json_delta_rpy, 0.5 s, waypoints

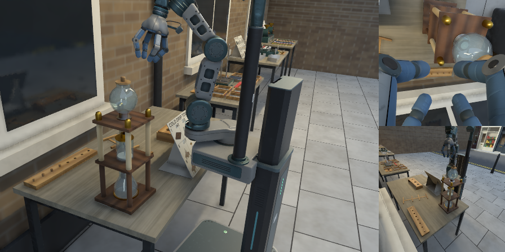R 336 265 605, 15 27 -95, 53 79 31, 50, tips 0 -35 157, 34 0 157, 0 34 158, -34 0 158. Base. Camera -442 1252 835, 46 -80 -39, -85 -52 6

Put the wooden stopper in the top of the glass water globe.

{"arm": {"position": {"x": 6.6, "y": -61.8, "z": -34.9}, "rotation": {"roll": -8.1, "pitch": 2.4, "yaw": 0.8}, "grip": 0.32, "thumb": {"thumb_x": 0.0, "thumb_y": -0.7, "thumb_z": 0.1}, "index": {"index_x": 0.1, "index_y": 0.0, "index_z": -0.1}, "middle": {"middle_x": 0.0, "middle_y": 0.1, "middle_z": -0.1}, "ring": {"ring_x": -0.1, "ring_y": 0.0, "ring_z": 0.0}}, "base": {"forward": 0.1, "left": 0.0, "turn_left": 0.0}}
